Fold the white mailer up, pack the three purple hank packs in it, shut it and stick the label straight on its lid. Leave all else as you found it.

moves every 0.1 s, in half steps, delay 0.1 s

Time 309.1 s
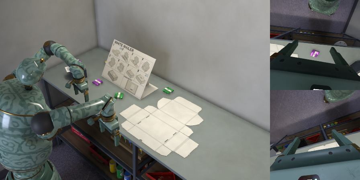C537 R466754494500600500437500578110e406691453 L415765586500600500436500577110e366708639

hold
B501497500
B504488502
R500500498 L500500498 B509475504
B514463505
B517453506
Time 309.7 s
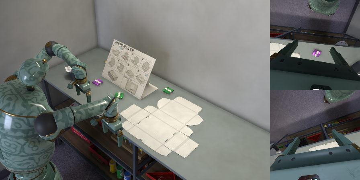C537 R472753491501600500437500577110e411691450 L421765583501600500436501577110e370708637

B520446508
B522441509
B523439508
B522440508
R500500500 B521444508
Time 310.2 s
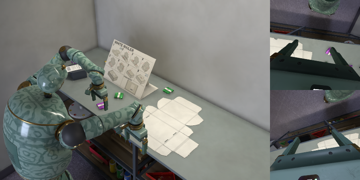C537 R501754479500600500434500576110e439691438 L447765570500600500434500575110e393708623

B518450507
B515458506
B511469504
B507481503
B503491501
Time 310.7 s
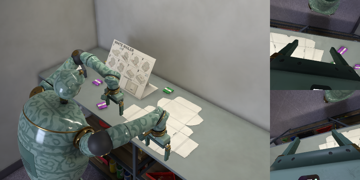C537 R523754471500600500433500574110e464691427 L467765560500600500432500573110e414708611

B503491501
L498498500 B506482502
B510468505
B513456506
B515448507
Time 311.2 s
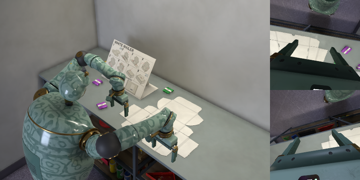C537 R535754467500600500432500573110e478691421 L478765555500600500431501573110e425708604

B517442508
B518439508
B519438508
B518440508
B517445508
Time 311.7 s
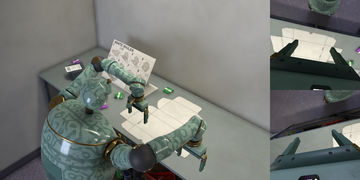C537 R561754455500600500430500571110e502691410 L502765542500600500429500571110e445708592

B514452507
B512462505
B508474503
B504486501
hold
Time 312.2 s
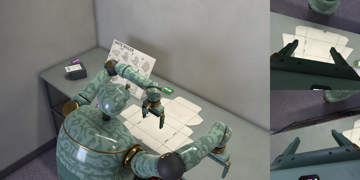C537 R581754448500600500429500570110e526691400 L521765534500600500428500569110e465708581

hold
hold
hold
hold
hold
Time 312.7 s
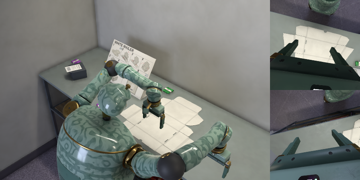C537 R581754448500600500429500570110e526691400 L520765534500600500428500569110e465708581

hold
R498492498 L498492498
R497478496e499486492 L498476498e493478493
R496460497502500498500e499468490 L498458498e488458485
R496448497e499452494 L497448496502500498500e486448484
R498448498500500500500e502448500 L498450498e488452484
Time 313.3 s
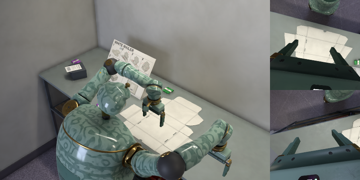C537 R581749448501600501429500570110e526687399 L520760534500600500428500569110e464703579

R502456502e506450501 L500458502500500500500e490456487
R503470504e512456498 L503472504e494464489
R502488502
hold
hold
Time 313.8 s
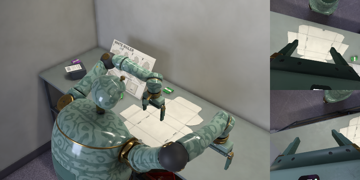C537 R581740448500600500429500570110e527676399 L520751534501600500428500569110e461693576

R500496502500500500500
L498496498500500500500
hold
L500498498498500500500
L499500496494498501500
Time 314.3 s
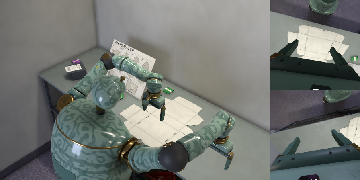C537 R581740448500600500429500570110e527676399 L520751534500600500428500569110e461693576

L499500490490494501500e499506506
L498500484486492500500e497504506
L499500476480490501500e495508511
L500498472472486502500e494512515
L502494467466482503500e493516519
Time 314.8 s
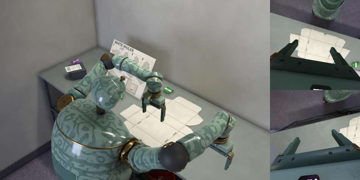C537 R581740448500600500429500570110e527676399 L520752530500599490424507565110e461695578

L503492463462478503500e491518521
L504486457458476504500e489518522
L508478455452470506500e487524526
L512468456446466507500e484526528
L519456459441460510500e482530531
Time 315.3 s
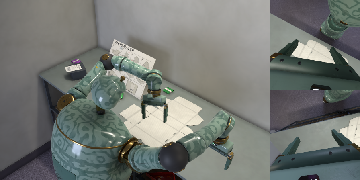C537 R581740448500600501429500570110e527676399 L521748519503587451411524538110e458701584

L524448467437456515500e482536533
L533436477432452519500e478536533
L541428490429448524500e478536531
L552422509425444528500e476540531
L561418532420440533500e474544532
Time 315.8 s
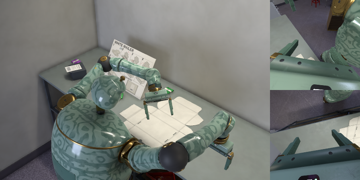C537 R581740448500600500429500570110e527677399 L530732513521548415402514484110e453709592

L566422558417438540500e470550532
L570432583413438544500e468550531
L572448611408436549500e466550529
L571470638405436555500e461550527
L564496659403436560500e461550525
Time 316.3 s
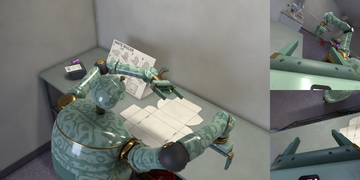C537 R581740448500600501429500570110e527676399 L548715534561498421432448449110e445721600

L553526670401438562500e457552524
L537554673401442562500e458550520
L518570665403446558500e458544516
L502578647405452555500
L487584625408460553500
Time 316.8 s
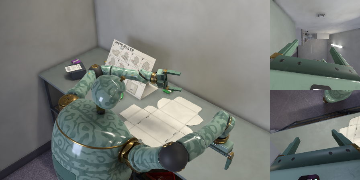C537 R581740448500600500429500570110e527676399 L559724573593491465489401495110e436730604

L478584604412464548500e465530509
L469588585412466548500e469532506
L463600568409466555500e472522504
L456608550410464563500e486508502
L454606532418462568500e498498500
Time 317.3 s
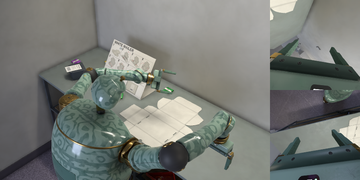C537 R581740448500600500429500570110e527676399 L552750601596528493523441578110e427737606

L451594523432458566500e506490499
L444580518444456562500e508486499
L437568513451454559500e510486499
L433558511457454558500e512486498
L433548509465454555500e514488498
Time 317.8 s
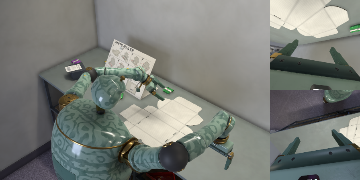C537 R581740448500600500429500570110e527676399 L538773606568573497501503600110e429735606

L433538509472456550500e512488498
L432526507478458545500e510488499
L434518507482460543500e508490497
L439512508487462540500e510490497
L445508508493466535500e512490498
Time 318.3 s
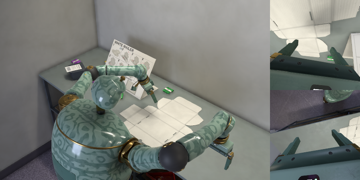C537 R581740448500600500429500570110e527676399 L520781608533594497459517590110e430732606

L449504509494470531500e508492499
L455500508498472529500e506492497
L461496507499476524500e508492497
L467496507501480520500e508496499
L473498506500484516500e504496499
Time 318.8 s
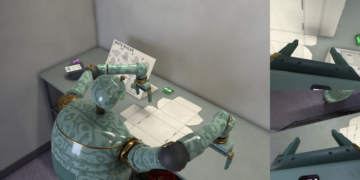C537 R581740448500600500429500570110e527676399 L508782610509600499434507575110e432731605

L478498505502488512500e504496499
L484494504501492508500e502496500
L490496501501496506500
hold
hold
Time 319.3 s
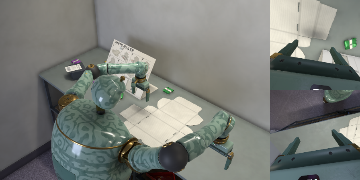C537 R581740448500600500429500570110e527676399 L504781611500600500428500569110e432730605

hold
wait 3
R500502498
R503506496504504501500
R509512493508506503500e513522480
R513520490511508505500e520536471
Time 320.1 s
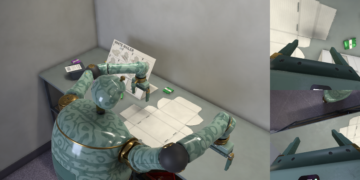C537 R581741448500600502430498571110e527677399 L504782611500600500428500570110e432730605

R515528490513510506500e526548466
R517536494515512510500e531560463
R520546499518512512500e537572463
R519556506520512513500e542584466
R519564518520512515500e547594473
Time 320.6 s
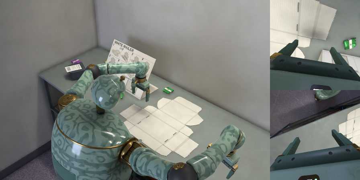C537 R587752446491598519439480577110e537695388 L504782611500600500428500570110e432730605

R518570532519510518500e554602485
R517576550517508518500e563606502
R511578567515504518500e565610515
R505578584511500519500e572608539
R502572601507498519500e572598557
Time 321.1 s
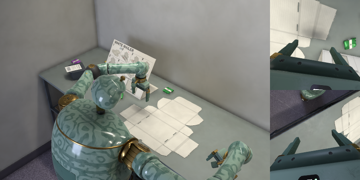C537 R590773460476591533449459576110e553723390 L504781611500600500428500570110e432730605

R495566614502494516500e573592575
R490558622499492510500e567578592
R485546631495490505500e563556609
R480534634490490501500e557540621
R475522630485488496500e548522629
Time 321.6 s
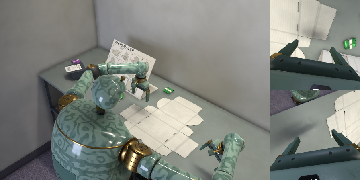C537 R589787489465589530449455573110e568740409 L504781611500600500428500570110e432730605

R472510625485488490500e536508628
R474500619486488484500e525492626
R473492611485488478500e514482619
R475486598485490476500e505474612
R478480588486492474500e498466601
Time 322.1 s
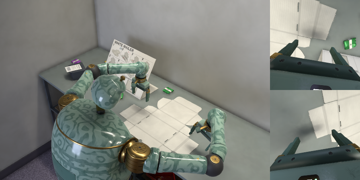C537 R582788524475596510435476572110e577739448 L504782611500600500428500570110e432730605

R480476575490494473500e492464590
R482476563493494475500e488466576
R487476550495496476500e488468560
R489480540495496480500
R494482529496498484500
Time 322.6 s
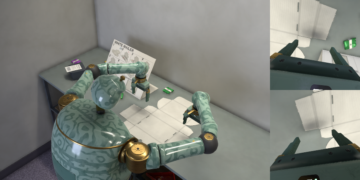C537 R578783540496600501429496570110e575731467 L504782611500600500428500570110e432730605

R496488517499498490500
R497494506
R498498500
hold
hold
hold
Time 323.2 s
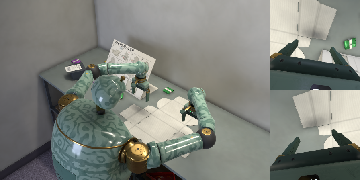C537 R577781542500600500428500569110e574729470 L504782611500600500428500570110e432730605

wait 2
R498498498
hold
R500498498
hold
R500500498500500500461 L500498500500500500461
R504506503 L505506505
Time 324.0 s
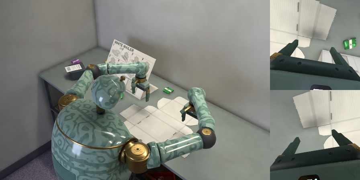C537 R577781542500600500428500569103e574729470 L504782612500600500428500570093e432730605

R512518513500502500460 L514518512500500500460
R519526520500502500460 L521526519500500500461
R521528521500500500460 L521528521502500500460
R519532520500500500473 L519532518502500498476
R514538516500500500477 L516538516502500498487
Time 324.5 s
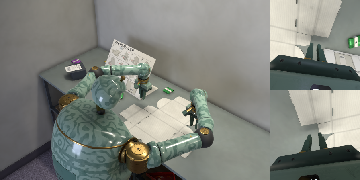C537 R582788546499600500428500570004e572734475 L509788616500600500428500570005e438734604

R512548511 L512550513
R507562507 L507562507
R502552502 L502550500500500500500
R500524500 L498524498
hold
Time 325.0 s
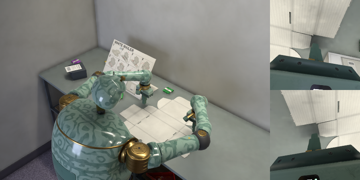C537 R584800548499600499428500570000e571740477 L511800618500600500428500570000e440741602

L498498500
hold
hold
R497504494
R492512489
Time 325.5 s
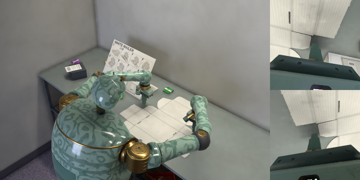C537 R584800548500600500428500570000e571741477 L511800618500600500428500570000e440741602

R493524491 L500508498
R494534499 L501524496
R494534503 L503532496
R496526503 L501528496
R496514503 L503516494
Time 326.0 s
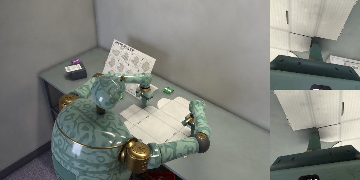C537 R582807547500600499428500570000e571744476 L511805617500600500428500570000e441743602

R491504507 L509504489
R489496510 L511496488
R493488505 L507490493
R494474503 L505476495
R492462503502500500500 L505462493
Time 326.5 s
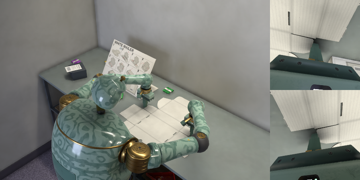C537 R581806548500600499429501570000e570744477 L513804616500600501428499569000e442743601

R489460508 L509460489
R487464510 L511464488
R489474510 L509474489
L505486493
R505508493 L493508505
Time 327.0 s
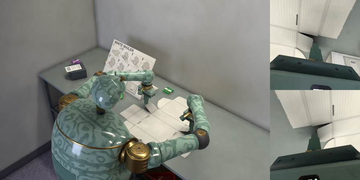C537 R580799550500600500429501570000e570740478 L514797615500600500428499569000e443739601

R520530481 L480530517
R521542479 L478542519
R511542488 L487542510
R500528500 L500528500
R493510505 L505510493
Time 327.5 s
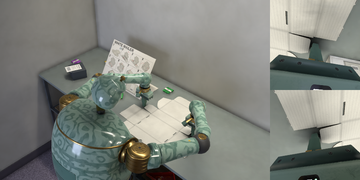C537 R583808547500600500428500570000e571745476 L511806618500600500428500570000e441745601

R487490510502500502500 L511490488497500496500
R485474512507500507500 L512476486495500493500
R482462515512500513500 L518462483490500487500
R474454520516500516500 L523456475484500484500
R464460531519500520500 L536460465479500481500
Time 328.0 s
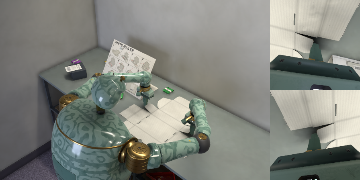C537 R580803549495600506429492570000e571744476 L514801615506600495428508569000e440743602

R451470543519498524500 L546472455479500479500
R444488550519498524500 L555488446479500477500
R448498549521498521500 L552498451479500477500
R450508545523500523500 L546508451479500477500
R453522541524500525500 L542524456477500477500
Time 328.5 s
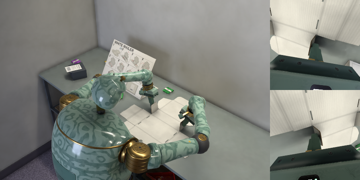C537 R568798561476594523432467566000e570745477 L526796603524594477433534566000e441745601

R462534533519500522500 L538534465481500480500
R471538526512500515500 L528538472488500485500
R482528517507500507500 L516528482493500493500
Re496502503 L505512491497500496500
hold
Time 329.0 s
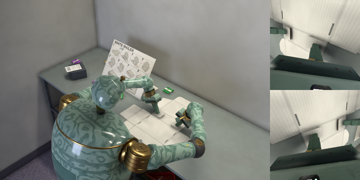C537 R561806568464587535438450561000e567755478 L533803596536587465438550561000e443754598

L500502498
hold
R501474496500500498500 L498476500500500502500
R505436493497500496500 L495436505503500504500
R504414481495500495500 L482412504505500505500
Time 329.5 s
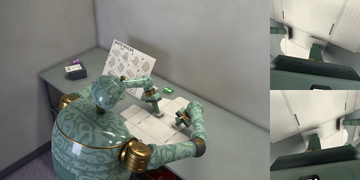C537 R561800568465587534438451561000e568751477 L533798597535587466438549561000e443751599

R499418466493500493500 L466416501507500507500
R494440442490500489500 L444438491510500511500
R489462417486500486500 L419460483514500514500
R480480398483500482500 L400478477517500518500
R477490390481500482500 L392488474517500520500
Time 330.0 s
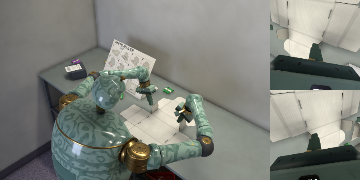C537 R559786551475593526433465565000e575740465 L516783594526593476433535565000e430741605

R477506390479498483500 L391504472517500520500
R478524394479500483500 L397522472517502520500
R476542400481500482500 L401540469517502520500
R475556404481500482500 L405554468517500520500
R473564407481500482500 L407562468517500520500
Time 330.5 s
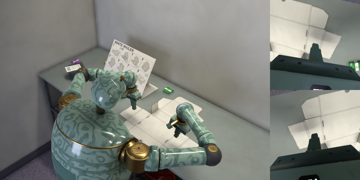C537 R553791527490599511429485569000e577737452 L492789588512599490429516569000e416737607

R474564409481500482500 L409564470515500520500
R478546430486500488500 L432546475512500515500
R489522467 L468522488
L492504497
R500500500
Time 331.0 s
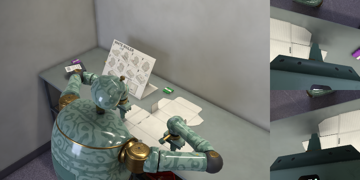C537 R548802511500600500429500570000e577740445 L476800582501600501428500570000e408740607

hold
R498508502 L502508498
R499524506 L507526495498502502500
R499530506 L507532495
R498524502 L504526497500500500500
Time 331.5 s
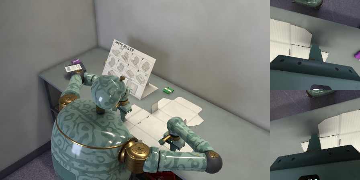C537 R548806512500600500429500570000e577741446 L477804582499600500429500570000e410741607

R494514503 L503514494
R491506507 L507506489
R489498510 L509496491
R493490507500500500500 L505488495
R495476505 L506474497
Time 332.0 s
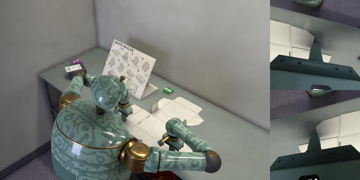C537 R547807513501600499429501570000e577742449 L479806581499600500428499570000e412743607

R493464505 L505464493
R489462506 L509460489
R487464510 L511464488
R489474508 L509474491
hold
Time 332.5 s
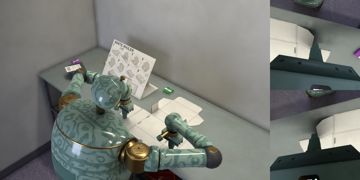C537 R546799515501600500429501570000e577737451 L480797579500600500428499570000e414738608

R505508493 L493510505
R520530481 L480530517
R521542479 L478542519
R511542488 L487542510
R500528500 L498530500
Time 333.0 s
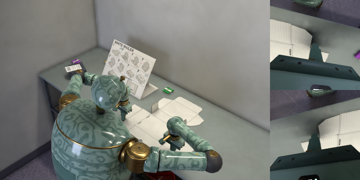C537 R549807512500600500428500570000e577742446 L477805582500600500429500570000e410742607

R493510507 L507512493
R489490510502500502500 L511490488498500498500
R487476512507500507500 L513474488493500495500
R482464515512500513500 L516462484488500487500
R474456520516500516500 L523456477483500482500
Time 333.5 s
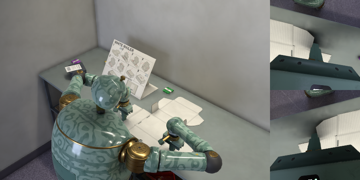C537 R546804514496600504429494570000e577741446 L480802580504600496429506570000e410742607

R462460531519498520500 L534462465481500478500
R451470541519498524500 L544472456479500479500
R442490548520498526500 L553490446479500479500
R450496549521500523500 L552496451479500479500
R449508543521500523500 L548508451479498477500
